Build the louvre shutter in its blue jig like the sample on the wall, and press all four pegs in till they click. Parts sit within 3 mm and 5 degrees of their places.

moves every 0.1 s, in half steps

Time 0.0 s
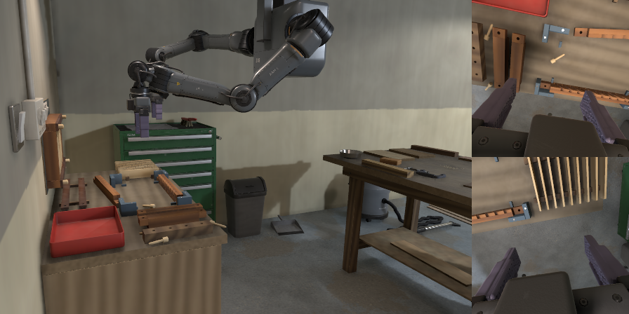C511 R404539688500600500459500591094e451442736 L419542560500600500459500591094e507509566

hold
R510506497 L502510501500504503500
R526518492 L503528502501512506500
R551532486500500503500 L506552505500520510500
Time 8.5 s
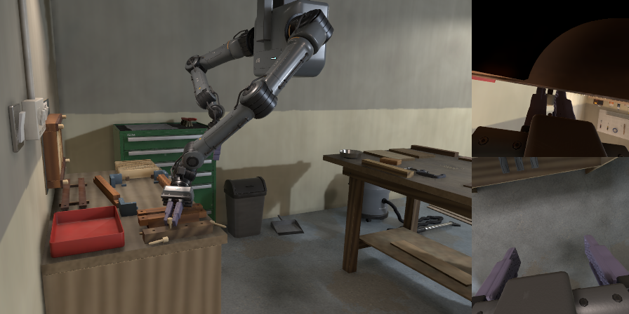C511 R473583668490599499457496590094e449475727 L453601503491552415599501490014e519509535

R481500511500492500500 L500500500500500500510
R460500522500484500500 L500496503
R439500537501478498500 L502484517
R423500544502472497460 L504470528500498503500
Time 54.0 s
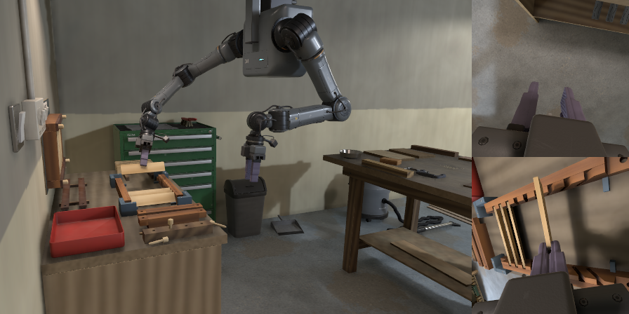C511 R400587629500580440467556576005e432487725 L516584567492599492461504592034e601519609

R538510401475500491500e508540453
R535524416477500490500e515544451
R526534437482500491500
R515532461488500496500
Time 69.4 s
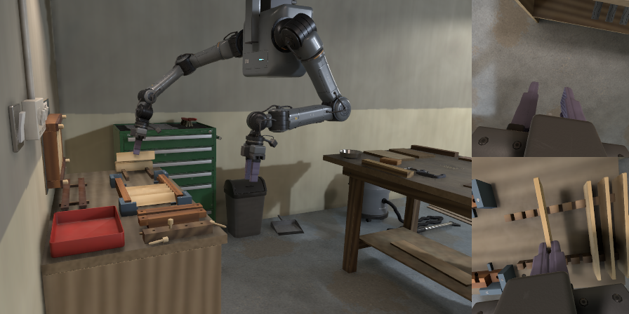C511 R376585688483596478459513590005e433471741 L516584567492599492461504592034e601519609

R541502398473500486500e498516486
R540504399473500489500e498520483
R540504399473500489500e499522482
R540504399473500486500
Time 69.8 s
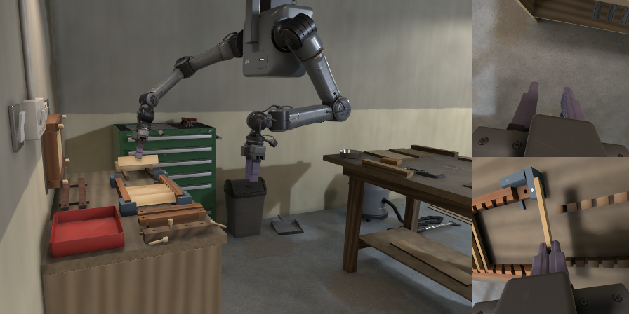C511 R385586665491591459462535585005e432476737 L516584567492599492461504592034e601520609

R538502401473500486500
R538502401471500488500
R540504402471500488500
R540506402473500489500e502534464
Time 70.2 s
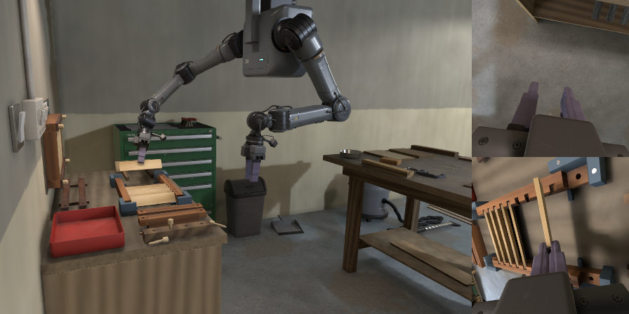C511 R394587643500580440466556575005e433484731 L516584567492599492461504592034e601520609

R536512404473500489500e503536457
R531524420477500490500
R525534441483500492500
R515532464491500495500
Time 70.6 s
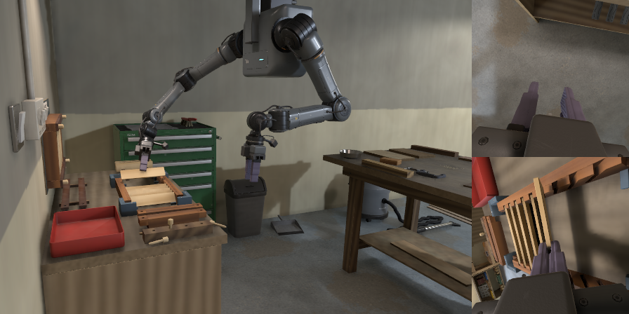C511 R400593627505570429470569566005e435493721 L516584567492599492461504592034e601519609

R507524480494500498500
R500512493
hold
hold
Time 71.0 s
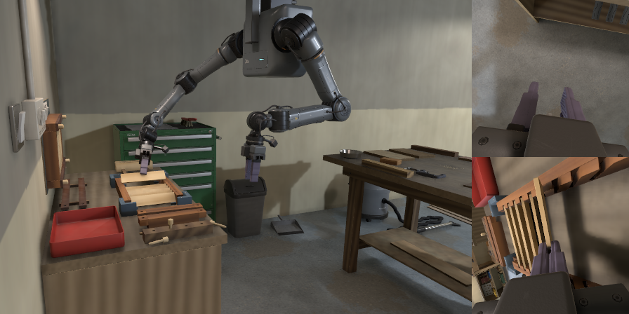C511 R401595625506569427471571564005e436496718 L516584567492599492461504592034e601519609

R493486512504500501500
R483472525508500503500
R463466548515500507500
R452470566521500509500
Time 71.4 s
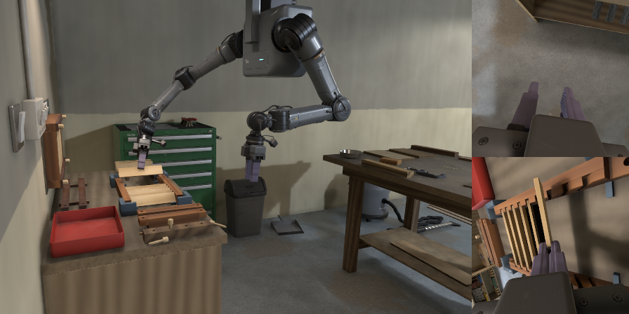C511 R395589633503575434468564570005e434491723 L516584567492599492461504592034e601519609

R443482577524500511500
R441496583527500511500e484462511
R440502585527500511500e483466502
R437502585526500512500e487474500
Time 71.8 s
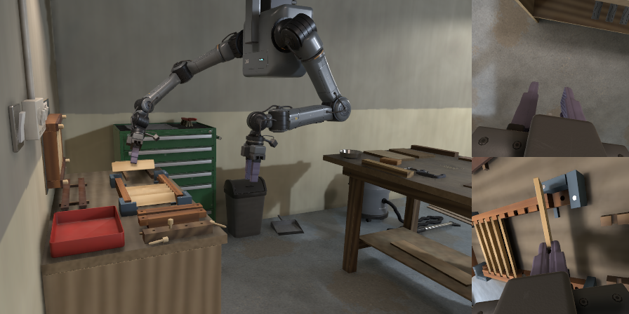C511 R382588652496586450464545581005e430482726 L516584567492599492461504592034e601520610

R439504587527500511500e491478495
R440504585527500511500e490480490
R438502584526500512500e489484489
R437500585526500512500
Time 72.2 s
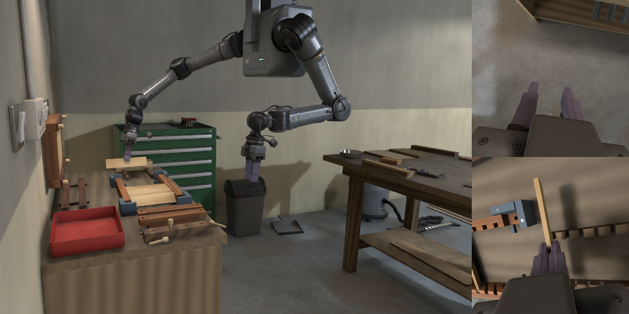C511 R370589668489593466461528588005e428478724 L516584567492599492461504592034e601519609

R440502585527500511500
R442504582527500511500
R447506573524500511500
R455510562518500509500
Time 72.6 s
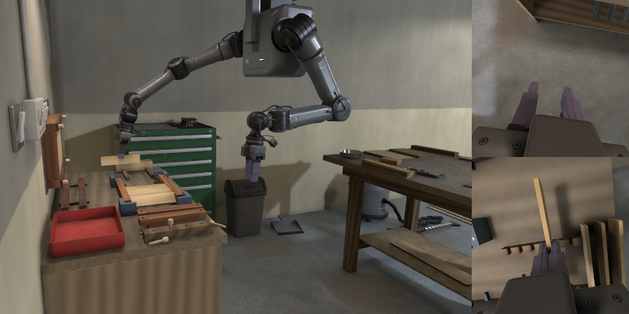C511 R355590688480597486459505591005e427478719 L516584567492599492461504592034e601519609

R470512542514500505500
R482512524509500505500
R491508511
hold
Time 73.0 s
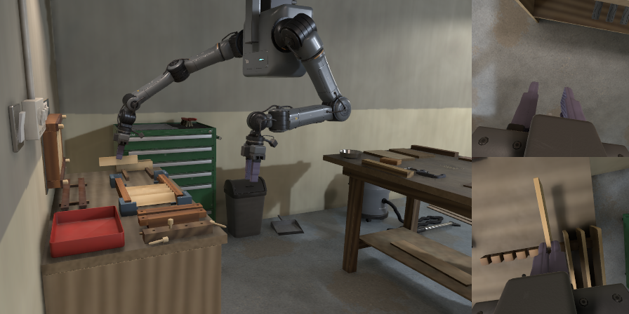C511 R352592693478597491459499591005e427480714 L516584567492599492461504592034e601519609

hold
hold
hold
R500500500
R508500503
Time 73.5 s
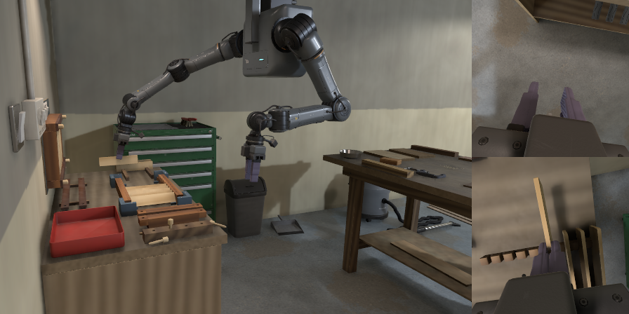C511 R352592693478597491459499591005e427480715 L516584567492599492461504592034e601519609

R521500509
R538502519e505478556
R555504527e510474573
R561502529498500499500
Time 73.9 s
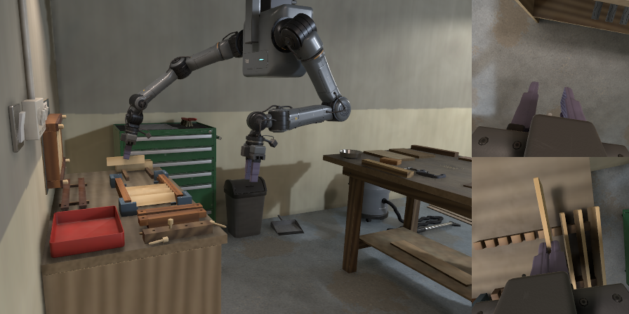C511 R362593698478597491459499591005e428476726 L516584567492599493461504592034e601520609

R556500525
R542500517
R527502511
R515500507
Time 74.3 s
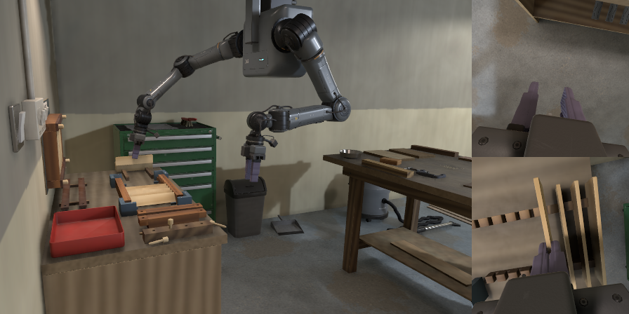C511 R370593702478597491459500591005e432474737 L516584567492599492461504592034e601520610

R506500502
hold
hold
R500508500499500502500
R499516502
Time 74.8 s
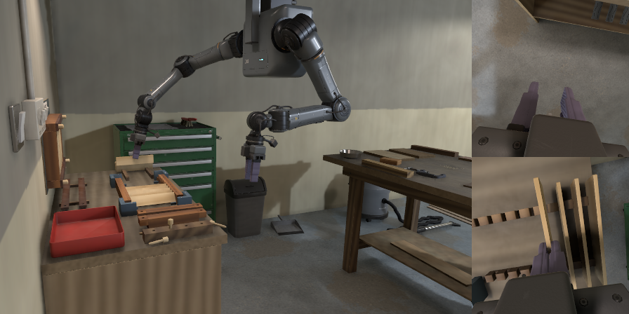C511 R371593702478597490459500591005e432474738 L516584567492599492461504592034e601520610

R502520501
R500522500
R498526499
R500528500
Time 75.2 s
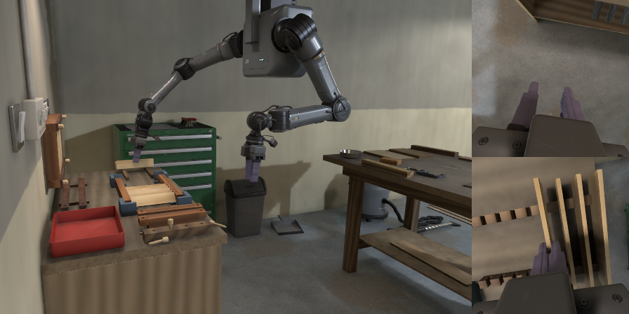C511 R371599702478597490459500591005e432478735 L516584567492599492461504592034e601520610

R500524500
R500520500
R500512500
hold
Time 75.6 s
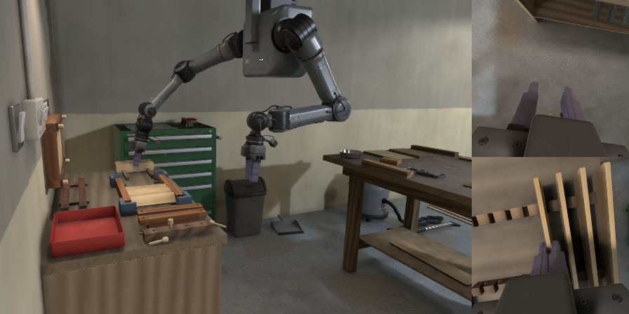C511 R371603702477597490459500591005e432481733 L516584567492599492461504592034e601520609

hold
R500500500498500499510
R500500500498500499509
hold
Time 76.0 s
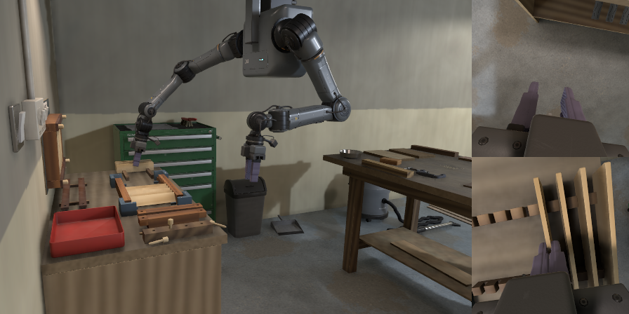C511 R370603702478597489459501591005e432481733 L516584567492599492461504592034e601520610

hold
hold
R500488500
R500476500
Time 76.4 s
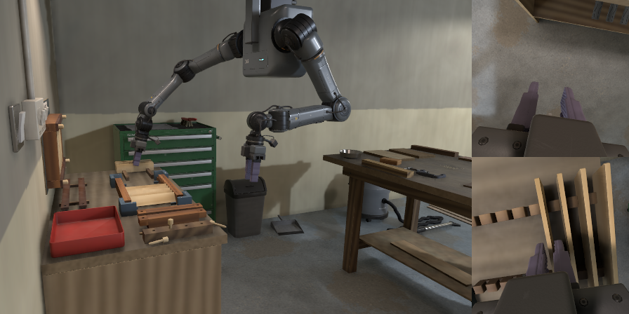C511 R371601702478597489459501591014e432480733 L516584567492599492461504592034e601520610

R499466502e498470516
R499464502502500501504
R500474500
R502490501
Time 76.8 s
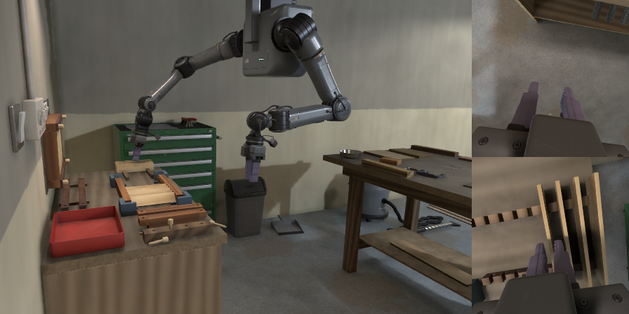C511 R371595702477597490459500591014e432475737 L516584567492599492461504592034e601519609

hold
hold
hold
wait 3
R500518497
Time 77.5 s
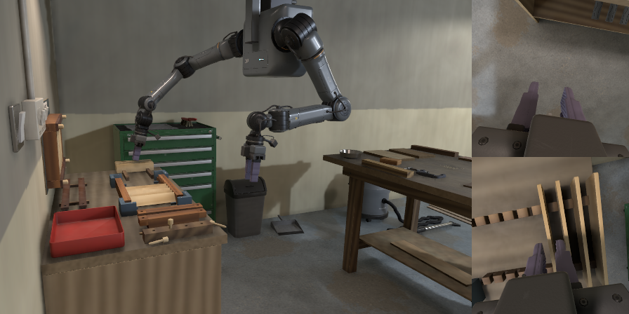C511 R371595702477597490459500591018e432475737 L516584567492599492461504592034e601519609

R500536497499500502500
R501538498
R500530500
R500516500
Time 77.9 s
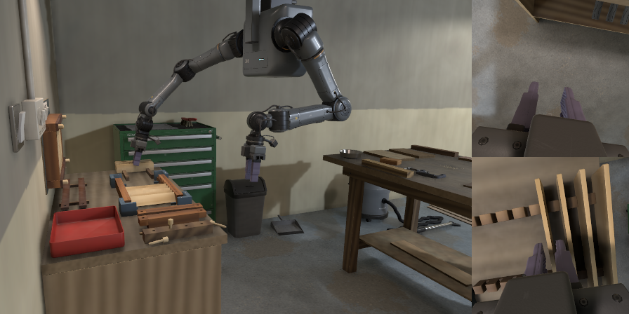C511 R371602702477597490459500591018e432480733 L516584567492599492461504592034e601519609

R500504500
hold
R500500500500500500482
R500500500
hold
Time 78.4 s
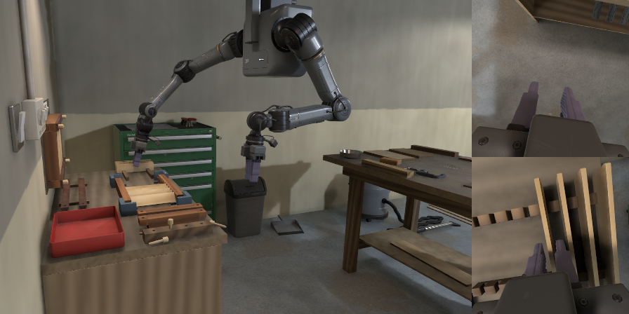C511 R371603702477597490459500591018e432481733 L516584567492599492461504592034e601519609

hold
hold
hold
R500496500
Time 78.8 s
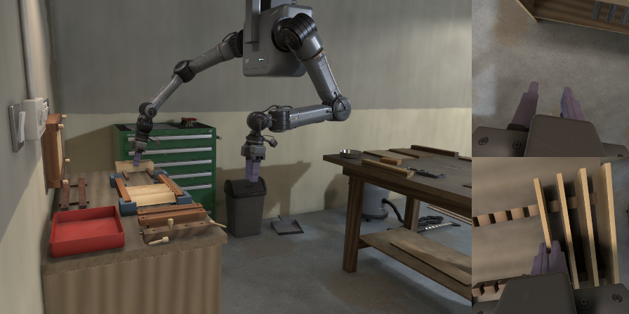C511 R371603702477597490459500591005e432481733 L516584567492599492461504592034e601519609

R500480500
R500458500
R500432493498500499500
R506420482495500496500e501446538
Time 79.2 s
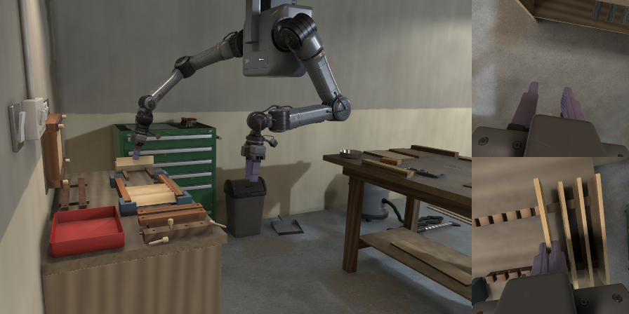C511 R371591700477597489459501591005e433475738 L516584567492599493461504592034e601519609

R521440450488500493500e499464522
R533472417479500489500e499490502
R540492399473500486500e497508490
R541502398471500488500e499516489
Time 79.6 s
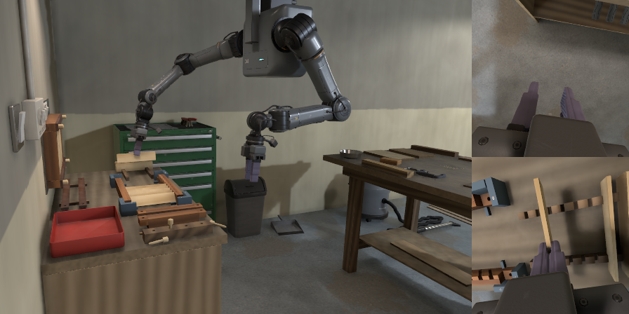C511 R378585682485595473460520590005e432471740 L516584567492599492461504592034e601519609

R540504399473500489500e498520483
R541504400473498486500e497522478
R540502399471498488500
R538502401471500488500
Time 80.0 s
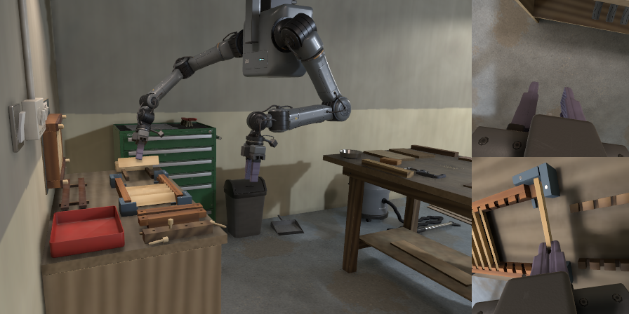C511 R386586663493589455462539584005e432476736 L516584567492599492461504592034e601519609

R541502400473500486500
R540502402474500488500
R538506401473500489500e501534466
R537512405473500489500e503538460
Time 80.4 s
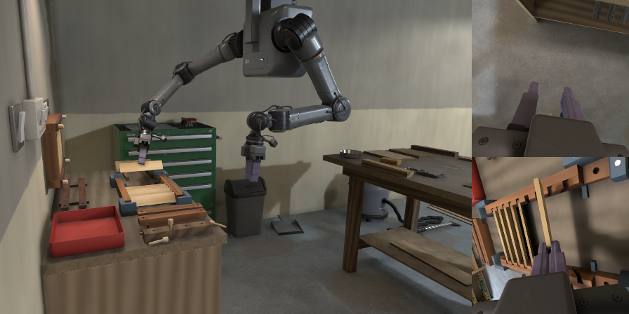C511 R396588638502577436467561572005e432484729 L516584567492599492461504592034e601520609

R532522422477500490500
R523532440483500492500
R515532464488500496500
R507524480
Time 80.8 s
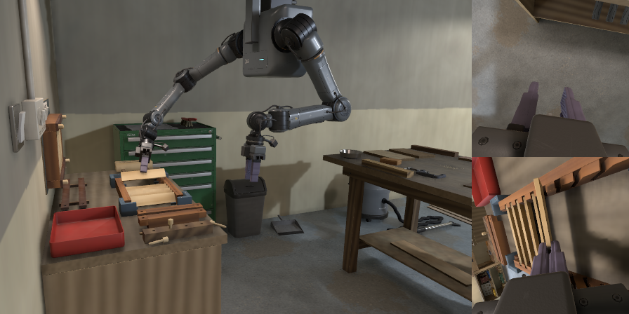C511 R401593626506569428470570565005e434493720 L516584567492599492461504592034e601520609

R502514494
hold
hold
hold
R504506495498502499500
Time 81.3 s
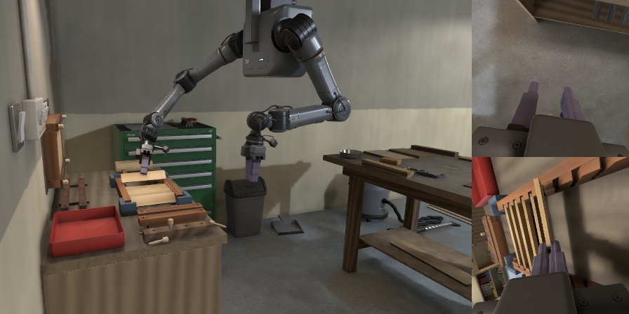C511 R401595625505569427470570564005e435495718 L516584567492599492461504592034e601520609

R506514489
R510522480
R509526475
R512530474
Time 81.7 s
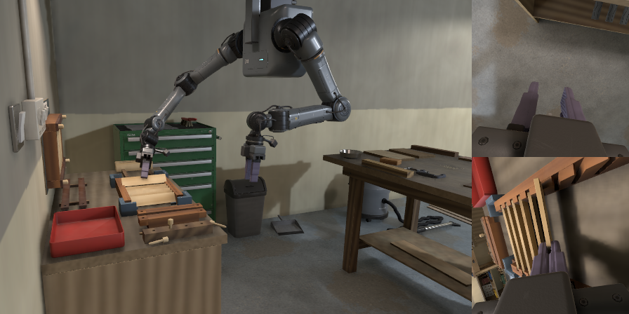C511 R403599621505568427471571564005e436498713 L516584567492599492461504592034e601520609

R512528474
R511524479
R508518483501500498500
R505510491
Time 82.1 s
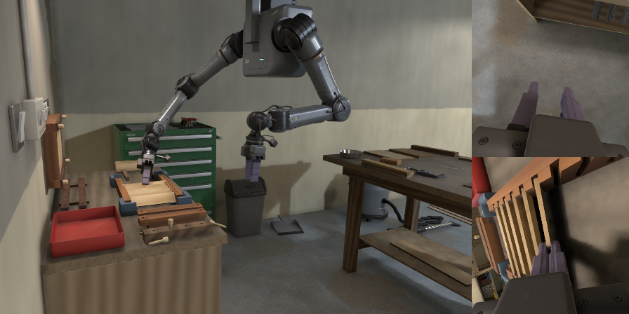C511 R405605617505568427471571564005e439502707 L516584567492599492461504592034e601520609

hold
hold
hold
R502500501500500500510
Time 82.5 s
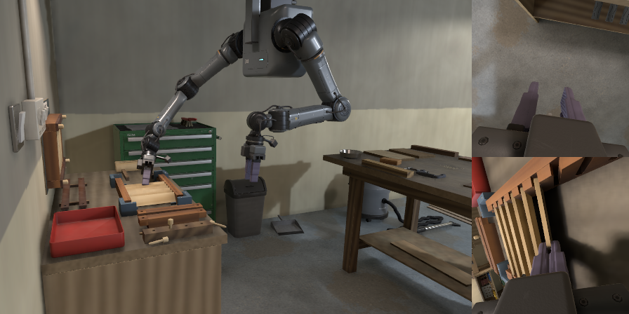C511 R405605616505568427471571564005e439502707 L516584567492599492461504592034e601520609

R502500501500500500509
hold
R500500500
R497498500
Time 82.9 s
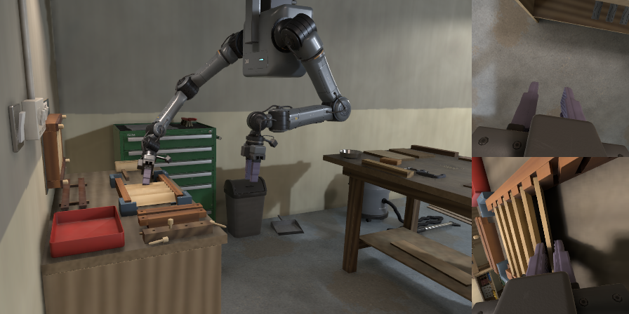C511 R405605616505568427471571564014e439502707 L516584567492599492461504592034e601520609

R493486512
R487472530
R473468558506500502500e479462550
R468472578514500505504e476452555
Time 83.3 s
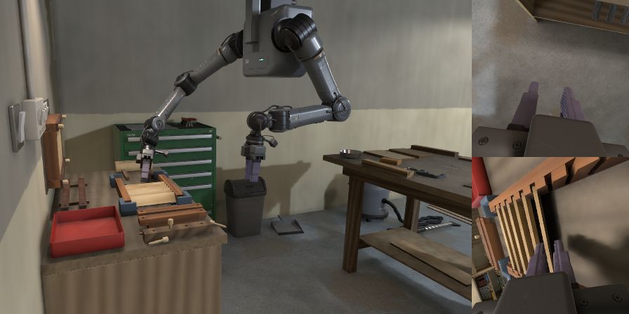C511 R401599626504571429471568567014e436498714 L516584567492599493461504592034e601520610

R463482590520498507500
R463494598523498510500
R460496598524500511500
R460498601524500511500
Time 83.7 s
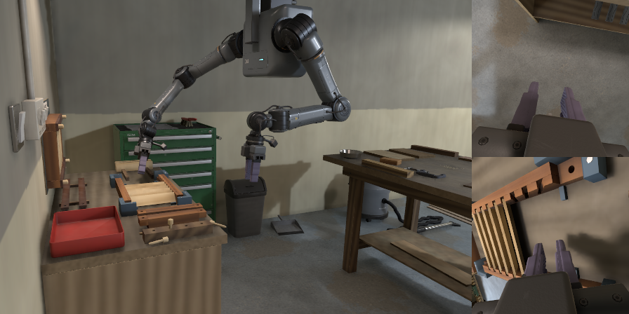C511 R392597647498582443466553577018e433489725 L516584567492599493461504592034e601520610

R459498600524500511500e492464530
R460498598525500509500
R460496598525500509500
R460498601524500511500
